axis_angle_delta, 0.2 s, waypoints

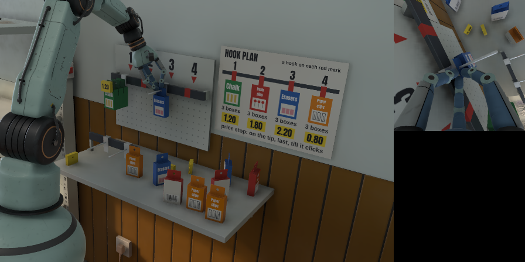R 540 45 296, 28 -37 -89, -41 79 -46, 6, tips 0 -11 147, 10 6 147, -9 4 146. Base. Camera -575 -799 626, 81 48 -34, 53 -85 6

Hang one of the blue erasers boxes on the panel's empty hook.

position: 0.0 0.0 0.0; gripper: 1.4; thumb: 0.0 -0.5 0.0; index: 0.3 0.2 -0.1; middle: -0.2 0.2 0.0
base: 0.0 0.0 0.0
